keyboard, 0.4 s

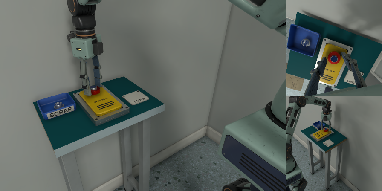R -189 346 659, -1 100 -1, 33 1 94, 62. Camera 406, 0 51 86, 100 0 0

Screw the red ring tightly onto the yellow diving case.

> r51 z39
